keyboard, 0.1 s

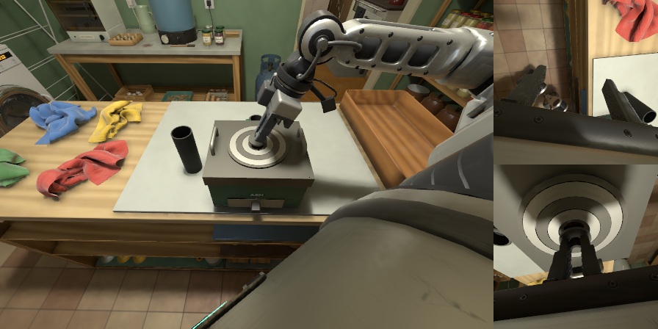R 32 277 329, -38 92 1, -2 0 -100, 15. L -405 183 93, -14 97 21, 29 -16 94, 81. Base. Head -34 50. Camera 472, 0 77 64, 100 0 0

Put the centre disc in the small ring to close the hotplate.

R> f5 x15
